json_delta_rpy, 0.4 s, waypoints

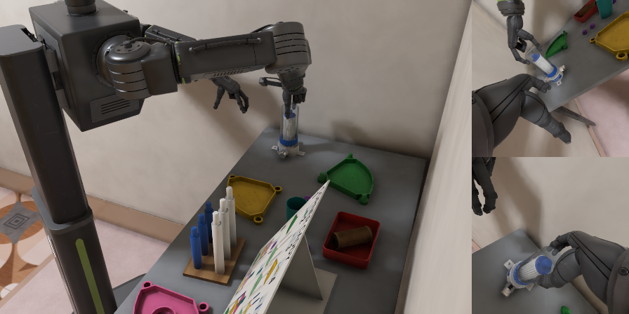R 597 -84 153, 0 -1 -100, 77 63 -1, 50, tips 13 9 105, 20 71 105, 5 72 105, -8 34 48, -18 34 43. L 482 80 132, 0 0 -100, -64 77 0, 81, tips 13 11 103, 20 -88 105, 5 -90 105, -9 -34 55, -19 -34 49. Base. Camera -228 -1019 810, 46 69 -55, 82 -57 -3

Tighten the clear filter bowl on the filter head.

{"right": {"position": {"x": 0.1, "y": -1.5, "z": 0.1}, "rotation": {"roll": 0.2, "pitch": -0.2, "yaw": -52.7}, "grip": 0.44, "thumb": {"thumb_x": 0.6, "thumb_y": 20.2, "thumb_z": -3.0}, "index": {"index_x": -1.7, "index_y": -10.7, "index_z": -0.9}, "middle": {"middle_x": -0.4, "middle_y": -11.8, "middle_z": -1.9}, "ring": {"ring_x": 0.0, "ring_y": 1.2, "ring_z": -1.1}, "little": {"little_x": 0.0, "little_y": 1.1, "little_z": -0.1}}, "left": {"position": {"x": 0.4, "y": -0.6, "z": 0.2}, "rotation": {"roll": 0.1, "pitch": 0.0, "yaw": 0.0}, "thumb": {"thumb_x": 0.0, "thumb_y": 0.2, "thumb_z": 0.6}, "index": {"index_x": 0.0, "index_y": -1.7, "index_z": 0.0}, "middle": {"middle_x": 0.0, "middle_y": 0.3, "middle_z": 0.5}, "ring": {"ring_x": 0.0, "ring_y": 0.0, "ring_z": -0.5}, "little": {"little_x": 0.5, "little_y": 0.3, "little_z": -0.9}}, "base": {"forward": -0.1, "left": 0.0, "turn_left": 0.0}}
